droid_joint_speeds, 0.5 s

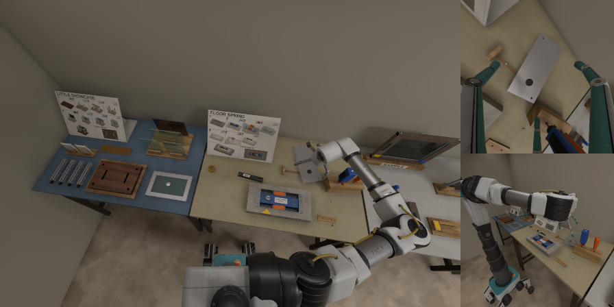R joints 52 73 -57 94 -118 71 -76, 573 -477 151, 35 -17 -92, 9 -97 22, 175, tips 0 -97 199, 84 48 200, -84 48 200. Torso joints 431. Base. Camera 49 -12 1159, 50 0 -87, -1 -100 -1

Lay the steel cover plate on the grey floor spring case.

[0.01, -0.01, 0.01, -0.05, 0.00, -0.01, -0.01, 0.00, 0.000, 0.000, 0.000, 0.000, 0.000, 0.000, 0.000, 0.000, 0.000, 0.000, 0.000, 0.000, 0.000]
